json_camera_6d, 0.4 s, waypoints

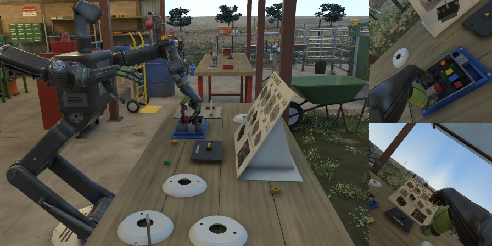R -175 -104 1105, 71 63 31, 69 -72 -11, 70, tips 15 5 125, 21 89 126, 4 89 125, -12 90 122, -27 91 108. L 17 -33 1524, -23 93 29, -97 -26 4, 20, tips 15 -26 124, 23 -61 125, 6 -61 125, -10 -43 56, -22 -42 51. Base. Camera 460, -3 -96 -29
{"right": {"position": [-0.175, -0.104, 1.105], "rotation": [-0.151, -0.289, 0.945, 0.688, -0.717, -0.109], "gripper": 0.070, "thumb": [0.015, 0.005, 0.125], "index": [0.021, 0.089, 0.126], "middle": [0.004, 0.089, 0.125], "ring": [-0.012, 0.090, 0.122], "little": [-0.027, 0.091, 0.108]}, "left": {"position": [0.017, -0.033, 1.524], "rotation": [-0.116, 0.273, -0.955, -0.965, -0.257, 0.044], "gripper": 0.020, "thumb": [0.015, -0.026, 0.124], "index": [0.023, -0.061, 0.125], "middle": [0.006, -0.061, 0.125], "ring": [-0.010, -0.043, 0.056], "little": [-0.022, -0.042, 0.051]}, "base": [0.000, 0.000, 0.000]}

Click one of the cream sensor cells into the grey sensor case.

{"right": {"position": [-0.175, -0.104, 1.105], "rotation": [-0.151, -0.287, 0.946, 0.688, -0.718, -0.108], "gripper": 0.069, "thumb": [0.015, 0.005, 0.124], "index": [0.021, 0.089, 0.126], "middle": [0.004, 0.089, 0.125], "ring": [-0.012, 0.090, 0.122], "little": [-0.028, 0.092, 0.108]}, "left": {"position": [0.016, -0.027, 1.527], "rotation": [-0.116, 0.255, -0.960, -0.965, -0.258, 0.048], "gripper": 0.005, "thumb": [0.016, -0.042, 0.120], "index": [0.023, -0.053, 0.123], "middle": [0.005, -0.053, 0.122], "ring": [-0.010, -0.043, 0.056], "little": [-0.021, -0.041, 0.051]}, "base": [0.000, 0.000, 0.000]}
